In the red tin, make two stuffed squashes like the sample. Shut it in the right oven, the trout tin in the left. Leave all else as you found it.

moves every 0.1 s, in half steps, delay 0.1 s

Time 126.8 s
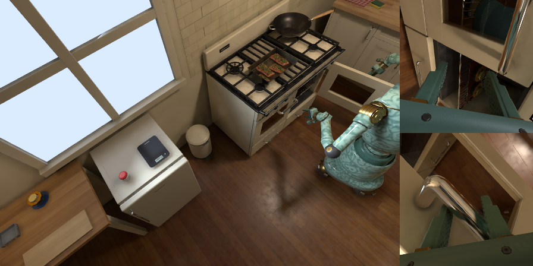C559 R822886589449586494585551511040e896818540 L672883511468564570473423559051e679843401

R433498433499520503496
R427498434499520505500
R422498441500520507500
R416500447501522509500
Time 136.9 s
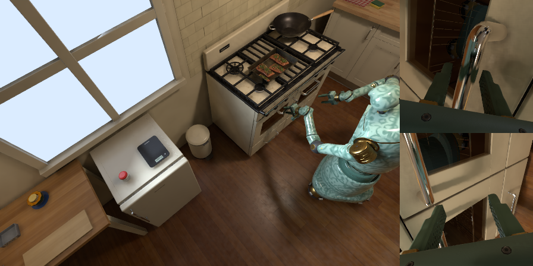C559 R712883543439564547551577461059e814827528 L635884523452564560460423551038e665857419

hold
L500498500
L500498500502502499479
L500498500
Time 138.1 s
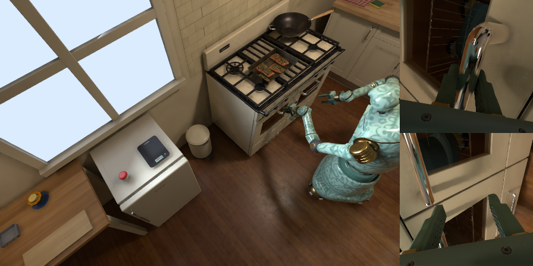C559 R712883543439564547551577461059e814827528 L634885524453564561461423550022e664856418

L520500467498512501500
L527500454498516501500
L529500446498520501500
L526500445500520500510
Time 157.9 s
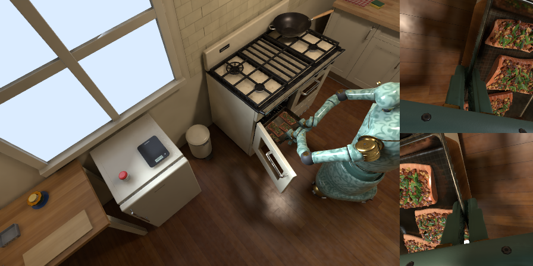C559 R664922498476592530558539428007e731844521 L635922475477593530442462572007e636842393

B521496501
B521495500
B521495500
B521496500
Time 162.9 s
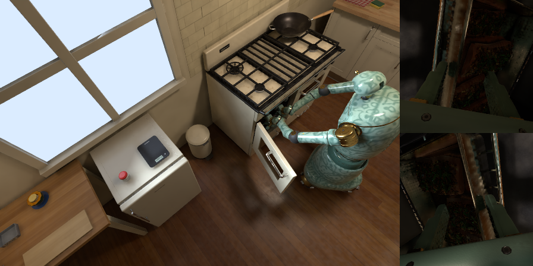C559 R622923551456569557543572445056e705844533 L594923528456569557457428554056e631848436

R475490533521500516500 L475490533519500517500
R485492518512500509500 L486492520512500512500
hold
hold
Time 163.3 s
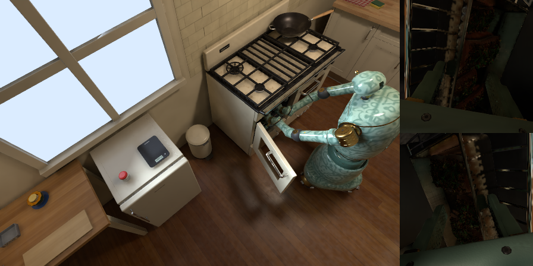C559 R618922556451560563537580452056e703845528 L590922532450560563463420547056e636850440

hold
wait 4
B496502500
B486507501
B472514503
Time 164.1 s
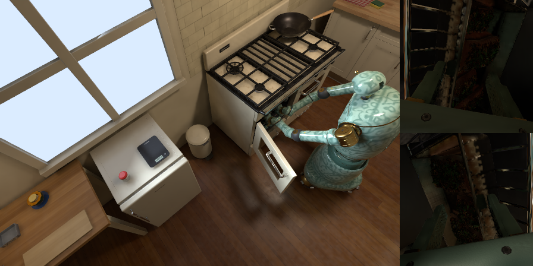C559 R619923555451561563537580452056e704845526 L591922531450560562463420547056e637850437

B461520504
L501494497 B455524503
B457522504
B465518504
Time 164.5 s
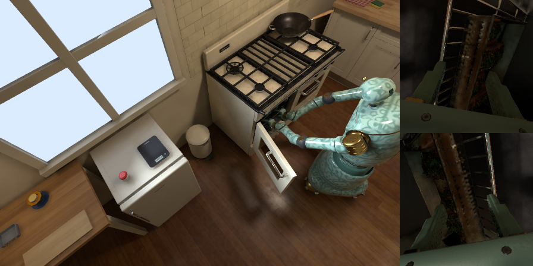C559 R625922535450560562538580453056e711845507 L597922512449560562462420547056e645850417

B478511502
R499502503
hold
hold
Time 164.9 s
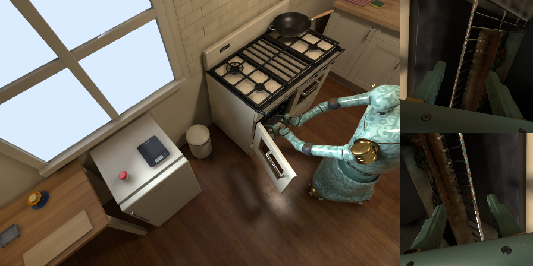C559 R629922527450560562538580453056e713845501 L601922503449560562462420546056e648850411

hold
hold
hold
R522488471 L522488474
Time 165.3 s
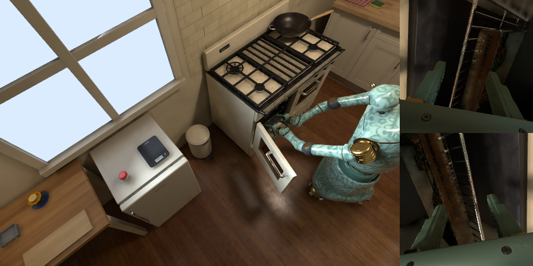C559 R628922527450560562538580453056e713845501 L600922503449560562462420547056e648850411

R544476444 L543476447
R561466441500498500500 L547458433
R574462452500498500496e554504561 L539442436
R584460477500496500500 L526426441
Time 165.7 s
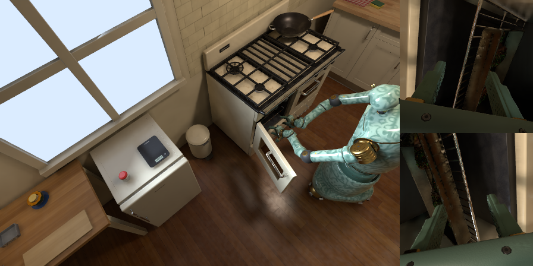C559 R639917517450561561538580453056e724846514 L608915492449560562462420547056e640852390

R591460505499494498500 L514414448
R594460522499492498500 L506408455e464464438
R595460528499492498500 L503406457e463458445
R593460532499492498500 L499406454498504501500
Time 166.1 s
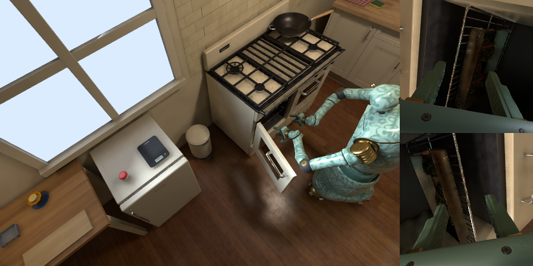C559 R658908518447561558541579454052e741843529 L611897482449560562462420547056e633845376

R592460535501492497500e585460559 L498408453497510499500
R590458536502492499500e587452554 L495410452495518499500
R589458538500492500500e592448546 L493410448492524498500
R590460540499492498500e598442540 L491414445490526499500
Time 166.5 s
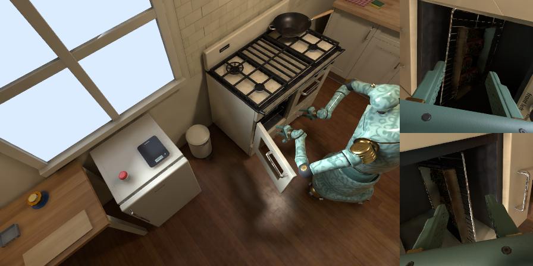C559 R678899525444562555544578457052e760834541 L611877471456562565467422553056e625831362

R589458541499492498500e600438532 L486418441490528499500
R587458542499490498500 L480424438489530497500
R585458543499490498500 L474430432487532498500
R584458546499492498500 L471438427487534498500
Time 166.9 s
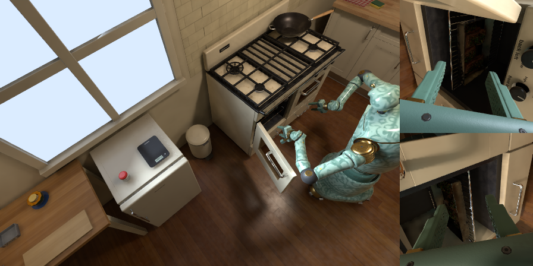C559 R697890535441563550548577459052e783819546 L607861458470568567479427565056e623813347

R584458546499492498500 L467448424489534497500
R563470533 L464460422489534497500
R529486513500498500500 L463474420487534498500
L461490421487534498500
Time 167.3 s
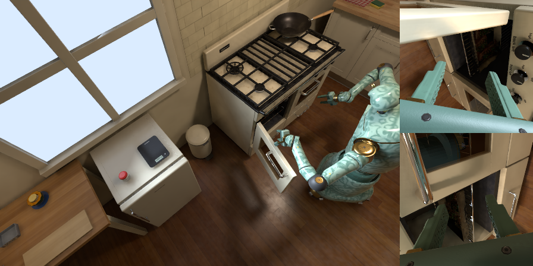C559 R712883542439564547551577461052e801809542 L600851441488574566496433574056e628804335

L461502421489534497500
L461516421489534497500
L462530418487534498500
L465544421487534498500
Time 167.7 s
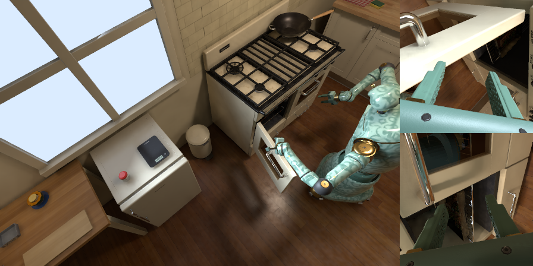C559 R712883542439564547551577461052e801809542 L592853424505580560515440578056e630803332

L470554420487534498500
L473562421488532500500
L476566424488532500500
L483550443490524499500
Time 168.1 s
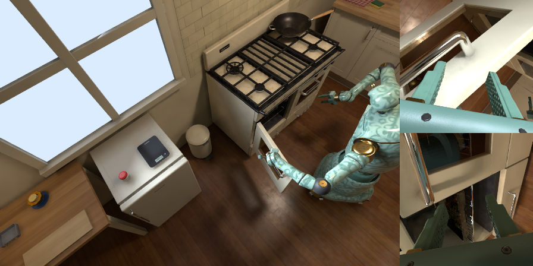C559 R712883542439564547551577461052e801809542 L585865407520584550534446577056e629807335

L493520476496512500500
L500502496
hold
L500500500498498501497
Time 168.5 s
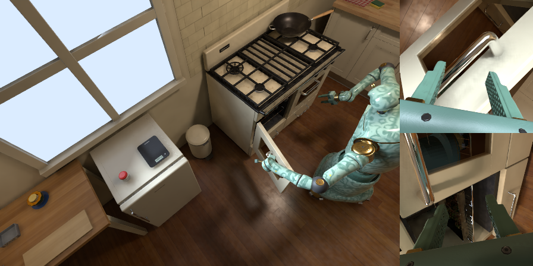C559 R712883542439564547551577461052e801809542 L583870402524585546541448575056e628808336

L506518510
L514546524
L516560532e492518518
L514552529500500500494
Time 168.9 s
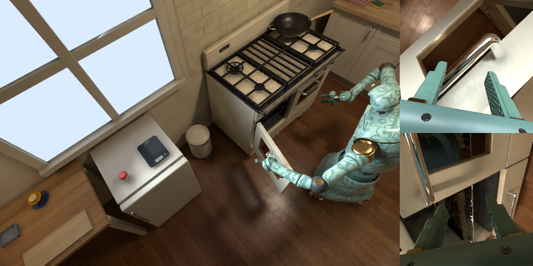C559 R712883542439564547551577461052e801809542 L585876405524586545540449576053e627811338

L512540521
L512534516
L507524512
hold
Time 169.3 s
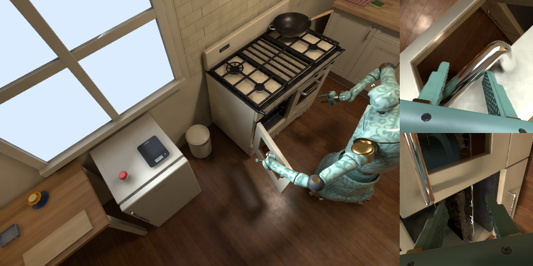C559 R712883542439564547551577461052e801809542 L587885410524586545540449576047e626814341

hold
L502498499500500500497
hold
hold
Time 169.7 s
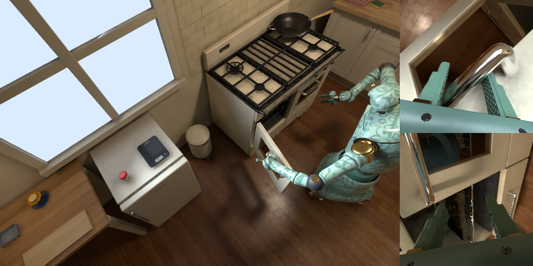C559 R712883542439564547551577461052e801809542 L588886410524586545540449576044e626814341

L508498502500498500500
L519498505500494500500
L536498509500492500500
L547498514500490500496
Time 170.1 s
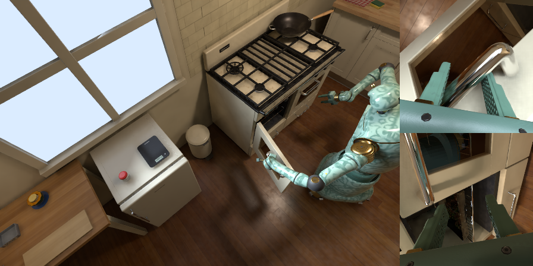C559 R712883542439564547551577461052e801809542 L590886411523586546538449577044e628813339

L561498522500486500500
L572498532500482500494
L581498541502480499500
L584498548503480501500
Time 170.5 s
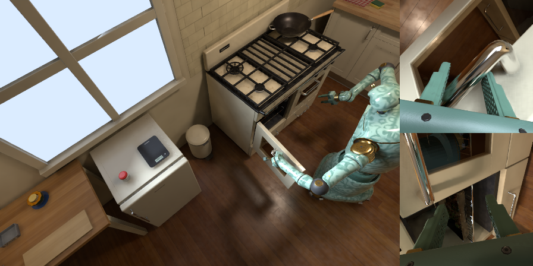C559 R712883542439564547551577461052e801809542 L604886417517586548529449581044e631811333

L582498557504480500500e498498501
L578496563508480498495
L571496567510480497500
L567496572510478497497
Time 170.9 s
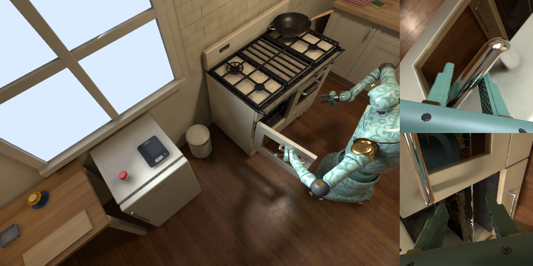C559 R712883542439564547551577461052e801809542 L621886429510584554516445582033e630813335

L565498576509478499500
R500500500 L558496580509478499500
L551498584509478499500
L546498587509478499500
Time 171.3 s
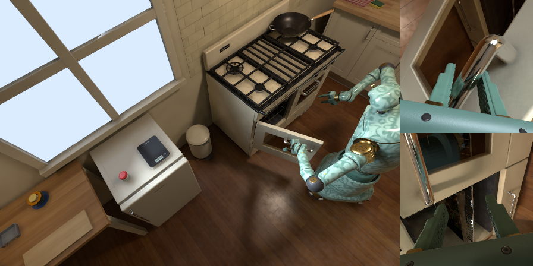C559 R712883542439564547551577461052e801809542 L635886446502580560503440580031e627823346

L539498591509478499500
L534498594510478501497
L526498596510478501500
L520496597510478501500
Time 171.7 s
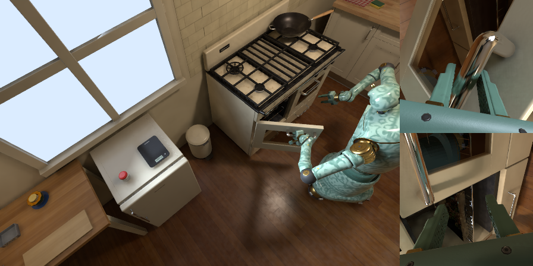C559 R712883542439564547551577461052e801809542 L643886466492575565490434575028e627836364

L511498598511478503500
L503498597509480504500
L499500598508480502500
L492498597508478502489
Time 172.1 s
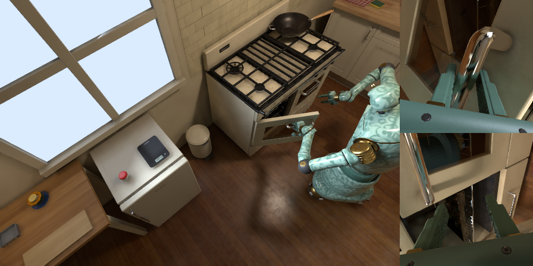C559 R712883542439564547551577461052e801809542 L645885488480570568480429568028e633846384

L484498595507478505500
L475496593507478505500
L475496577506478503500
L476496558504478502493
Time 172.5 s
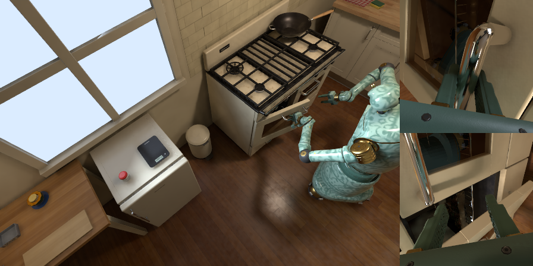C559 R712883543439564547551577461052e801809542 L642885509467566568472424559022e642849404

L479498543503480501504
L481498534501484502500e520490542
L485498525501488502500e515488533
L487498521500490500500
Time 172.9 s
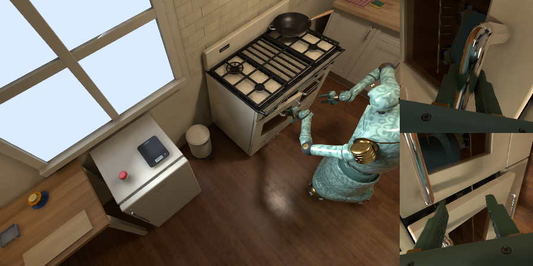C559 R712883542439564547551577461052e801809542 L637885519458564564464424554022e647847414

L488498519500490500500
L488498519500490500500
L493498511500494500500
hold
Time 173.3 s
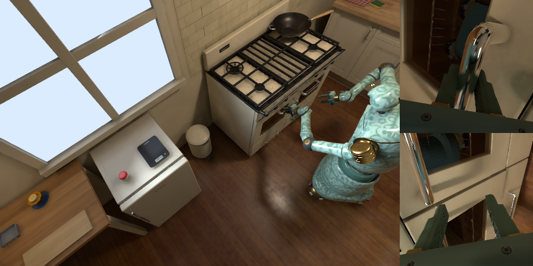C559 R712883543439564547551577461052e801809542 L634885525453565560460424551022e650845420

hold
L501496497500500500524
hold
hold
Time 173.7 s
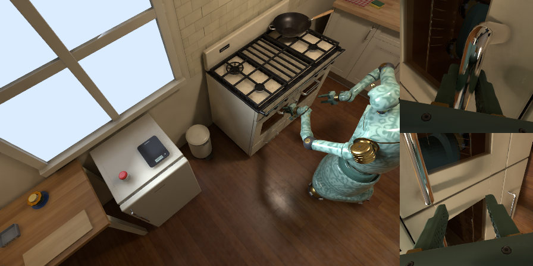C559 R712883542439564547551577461052e801809542 L635885525453564560460423551046e650845420

hold
L498502497500500500504
L512484481
L531456459500500500528
